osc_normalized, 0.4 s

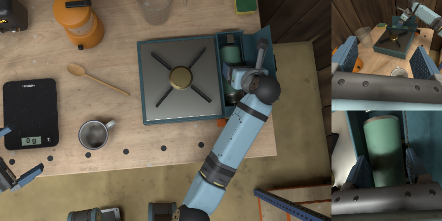R 648 -431 85, 55 16 -82, 0 -98 -19, 63. L 451 102 358, 46 -88 -7, -83 -41 -37, 94. Camera 430 -190 1030, 12 -2 -99, -9 -100 1

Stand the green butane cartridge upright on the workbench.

[-0.006, 0.015, -0.096, 0.000, 0.000, 0.000, -0.35, 0.000, 0.000, 0.000, 0.000, 0.000, 0.000, -1.00]
